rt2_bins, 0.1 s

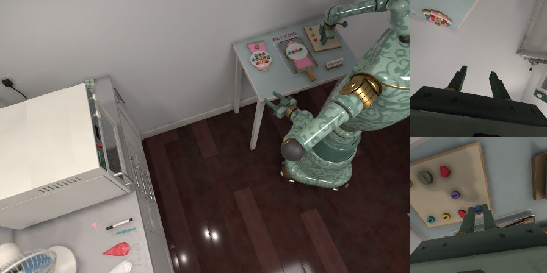R 406 -309 53, 0 -1 -100, -80 60 0, 19. L 365 278 172, 97 -13 -19, 13 99 0, 52. Base. Camera 0 1020 1428, 34 -26 -91, -73 -68 -8

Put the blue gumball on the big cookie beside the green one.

0 137 140 128 127 129 135 218 128 128 128 128 128 128 135 128 128 128
